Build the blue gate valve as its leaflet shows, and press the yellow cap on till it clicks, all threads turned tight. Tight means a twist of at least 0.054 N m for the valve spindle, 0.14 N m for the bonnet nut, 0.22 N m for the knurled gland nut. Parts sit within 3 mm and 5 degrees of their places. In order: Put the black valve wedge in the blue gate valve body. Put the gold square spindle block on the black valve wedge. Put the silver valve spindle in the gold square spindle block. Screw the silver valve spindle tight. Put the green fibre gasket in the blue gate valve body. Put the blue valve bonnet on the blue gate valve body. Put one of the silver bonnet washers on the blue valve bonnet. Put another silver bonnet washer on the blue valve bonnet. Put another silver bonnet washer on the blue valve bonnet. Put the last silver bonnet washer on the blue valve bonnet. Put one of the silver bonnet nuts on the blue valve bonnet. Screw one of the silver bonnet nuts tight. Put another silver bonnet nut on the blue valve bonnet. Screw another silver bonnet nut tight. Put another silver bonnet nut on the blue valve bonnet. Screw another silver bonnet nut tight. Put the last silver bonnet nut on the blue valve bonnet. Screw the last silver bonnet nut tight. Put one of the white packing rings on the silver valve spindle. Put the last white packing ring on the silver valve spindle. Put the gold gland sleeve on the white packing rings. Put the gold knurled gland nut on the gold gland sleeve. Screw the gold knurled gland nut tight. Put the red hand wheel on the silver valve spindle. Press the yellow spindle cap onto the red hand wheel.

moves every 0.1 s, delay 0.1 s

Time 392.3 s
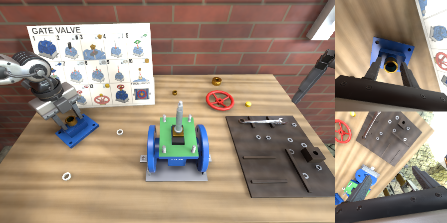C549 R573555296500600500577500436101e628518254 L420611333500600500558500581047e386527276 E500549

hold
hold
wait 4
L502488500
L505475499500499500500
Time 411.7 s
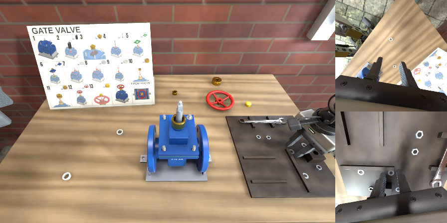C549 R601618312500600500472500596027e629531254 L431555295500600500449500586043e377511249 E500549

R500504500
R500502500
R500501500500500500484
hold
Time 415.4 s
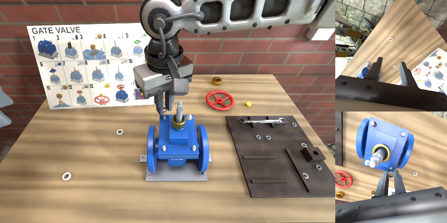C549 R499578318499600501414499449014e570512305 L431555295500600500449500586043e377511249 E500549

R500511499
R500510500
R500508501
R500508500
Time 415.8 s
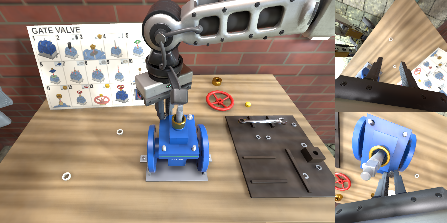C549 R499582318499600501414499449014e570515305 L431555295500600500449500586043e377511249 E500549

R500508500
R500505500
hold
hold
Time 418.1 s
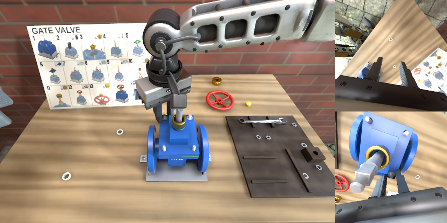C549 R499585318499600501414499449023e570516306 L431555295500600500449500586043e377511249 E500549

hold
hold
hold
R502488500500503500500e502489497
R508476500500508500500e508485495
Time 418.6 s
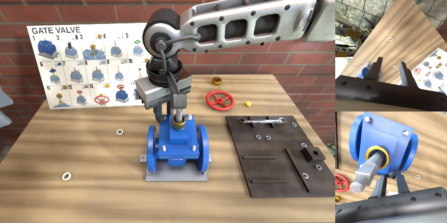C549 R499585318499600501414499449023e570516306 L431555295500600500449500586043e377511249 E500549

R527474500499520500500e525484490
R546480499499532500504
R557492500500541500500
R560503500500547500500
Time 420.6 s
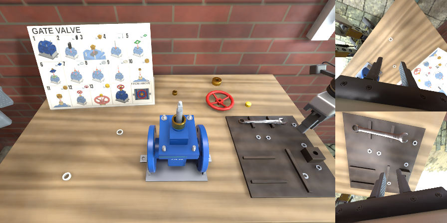C549 R603597318499600500595500532027e630526253 L431555295500600500449500586043e376511249 E500549

R526533500500518499500
R511525500
R503514500
R500505501500500500500
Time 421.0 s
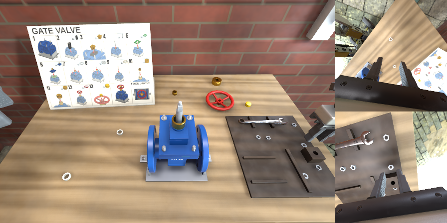C549 R615611318500600500600500501027e630529253 L431555295500600500449500586043e376511249 E500549

hold
hold
hold
hold
R500504500
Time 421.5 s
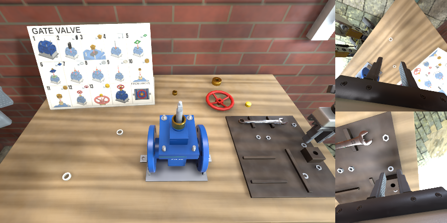C549 R615612318500600500600500501027e630529253 L431555295500600500449500586043e377511249 E500549

R500510500
R500514500
R499514501
R499512500
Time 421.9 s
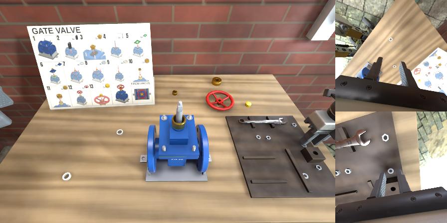C549 R615617318500600500600500501027e629530255 L431555295500600500449500586043e376511249 E500549

R500509500
R501507500
R500504500
R500502500
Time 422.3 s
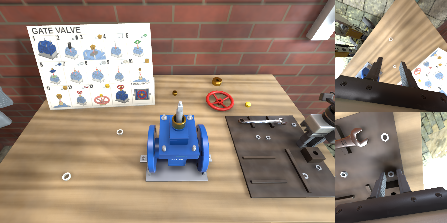C549 R615620318500600500600500501027e629531257 L431555295500600500449500586043e376511249 E500549

hold
R500501500500500500484
hold
hold
hold
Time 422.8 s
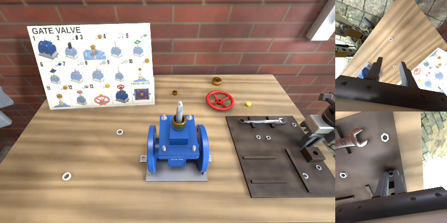C549 R615620318500600500600500501014e629531257 L431555295500600500449500586043e377511249 E500549

hold
hold
R500488499
R498474499500501500500
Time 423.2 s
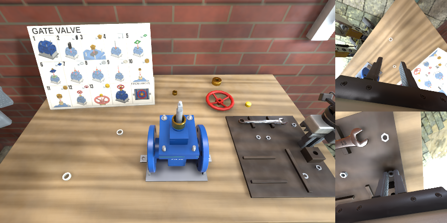C549 R615620318500600500600500501014e629531257 L431555295500600500449500586043e377511249 E500549

R491458497500503500500
R483449494500506500500
R472450489500508500500
R461457485500509500500
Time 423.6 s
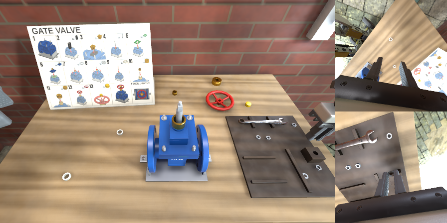C549 R611604317500600501600500497014e630529250 L431555295500600500449500586043e376511249 E500549

R453466482499510500500
R448474480499511500500
R445480479499512500500
R444483478500512501500
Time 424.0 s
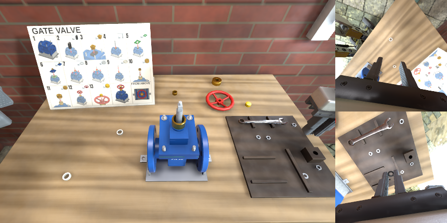C549 R592589309501600501598499482014e631528248 L431555295500600500449500586043e377511249 E500549

R443485478500513501500
R443485478499513501500e488481532
R443485478499513501500e482475538
R443485479499513501500
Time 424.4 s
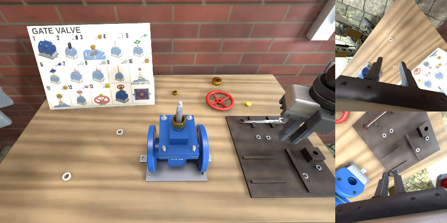C549 R568581300501600501593500464014e627522259 L431555295500600500449500586043e376511249 E500549

R441486482500513501500
R440487486500512501500
R438488490499512501500
R437489495499511501500e442473545
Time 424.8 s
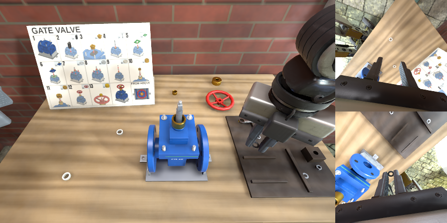C549 R544575292501600501585500447014e614510278 L431555295500600500449500586043e377511249 E500549

R437492501499510501500e437478539
R437494506500509501500e437484532
R439500510500508501500e439492526
R444505511500506501500
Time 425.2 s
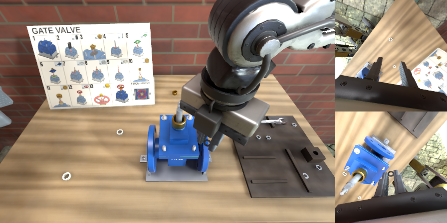C549 R518571291501600500576499435014e588501295 L431555295500600500449500586043e377511249 E500549

R459511509500504501500
R476515505
R490511503
hold
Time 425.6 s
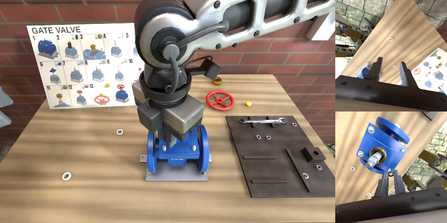C549 R501575295501600500572499430014e570502302 L431555295500600500449500586043e377511249 E500549

R499501500
hold
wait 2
R499504500
R498509500
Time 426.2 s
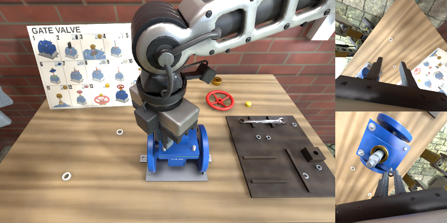C549 R500576295500600500572500430014e569503302 L431555295500600500449500586043e377511249 E500549

R499512500
R500511500
R500509500
R500508500
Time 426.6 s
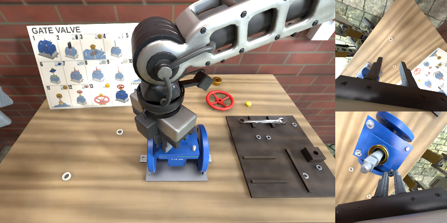C549 R499581295500600500572500430014e568505303 L431555295500600500449500586043e377511249 E500549

R500508500
R500508500
R500505500
hold
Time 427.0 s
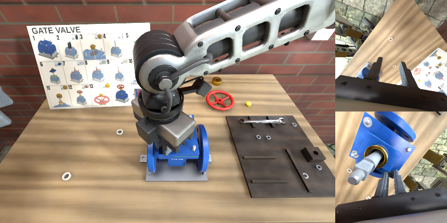C549 R499584295500600500572500430014e567506304 L431555295500600500449500586043e377511249 E500549

hold
hold
hold
hold
hold
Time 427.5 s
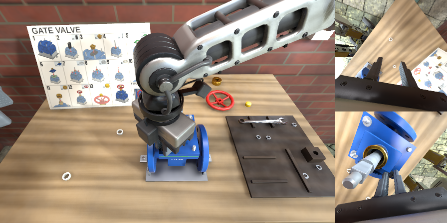C549 R499585295500600500572500430014e567507304 L431555295500600500449500586043e377511249 E500549

hold
hold
R500500500500500500510
R500500500500500500509
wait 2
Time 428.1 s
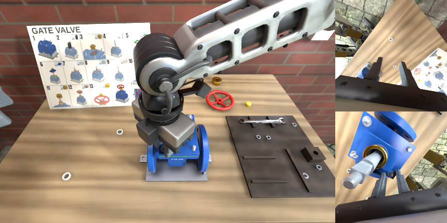C549 R499585295500600500572500430024e567507304 L431555295500600500449500586043e377511249 E500549

hold
hold
R501488500500499500500
R504475500500495500500
R514464500500487500500
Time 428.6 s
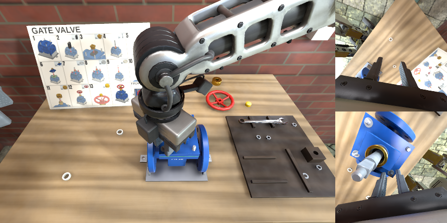C549 R499583295500600500572500431023e567506303 L431555295500600500449500586043e377511249 E500549

R527462499500480500504
R542476499500473500500
R554495499499468500500
R558511499499465500500
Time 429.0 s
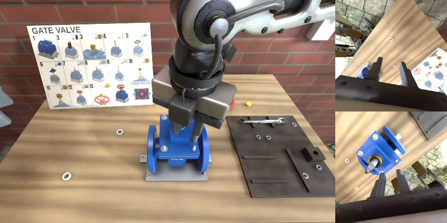C549 R511569295500600501588500453027e582502298 L431555295500600500449500586043e377511249 E500549

R556520499500462500500
R555524499500460499500e552526469
R555524499500458499500e548524462
R555524499500457500500e547526454
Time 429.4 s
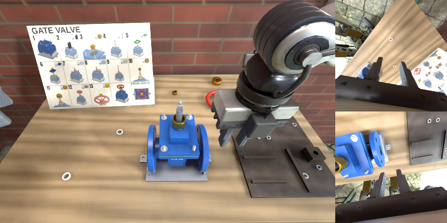C549 R538577294500600500599500514027e606512287 L431555295500600500449500586043e377511249 E500549

R555524499500457500500e543525448
R555524498500457499500e536522445
R555524499501457499500
R555524499500459499500
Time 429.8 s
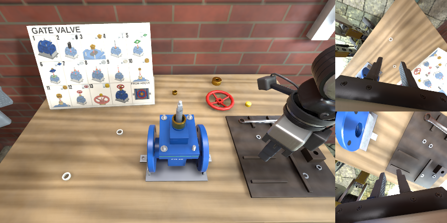C549 R562588294500600500571500570027e625523266 L431555295500600500449500586043e376511249 E500549

R556524499500462499500
R555524499500465500500
R554525499500468500500
R550527499500472500500
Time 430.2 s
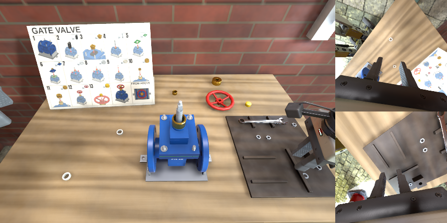C549 R585598294499600500525500597027e632531242 L431555295500600500449500586043e376511249 E500549

R544528499500478499500
R530526499501487499500
R516521500
R506512500
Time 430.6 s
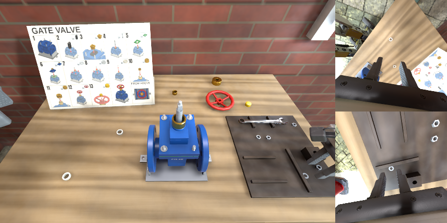C549 R602610293500600500499500600027e632533232 L431555295500600500449500586043e376511249 E500549

R501504501
hold
hold
R500504500
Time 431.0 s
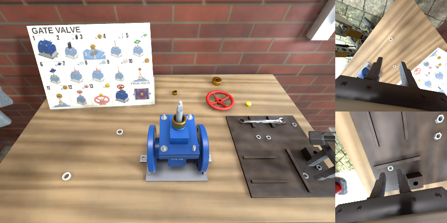C549 R603612293500600500499500600027e632533232 L431555295500600500449500586043e377511249 E500549

R500510500
R500513499
R500514499
R500512500
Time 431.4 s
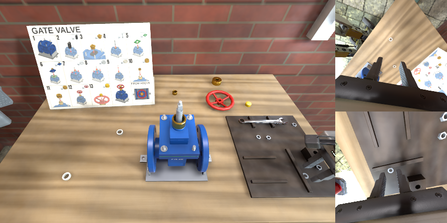C549 R602615293500600500498500600027e632533233 L431555295500600500449500586043e377511249 E500549

R500510500
R500507500
R500504500
hold
